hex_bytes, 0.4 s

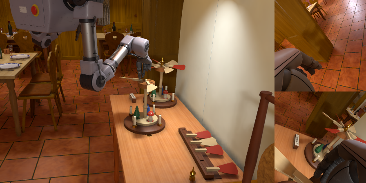R 30 404 1338, -3 100 3, 25 -2 97, 18, tips 16 29 124, 22 63 125, 5 62 125, -12 43 56, -28 40 51. L -407 278 1864, 0 100 0, -58 0 -82, 96, tips 15 12 123, 26 -105 124, 5 -106 125, -16 -106 122, -40 -102 103. Base. Camera 1526, 1 35 94, 100 -3 0

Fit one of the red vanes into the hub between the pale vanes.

7FD7FD79D800800800CFE7F180E80780080080080080E8008007EB8548027EC848800800800800800800000800800800800800800800800800800800800800800800800800800
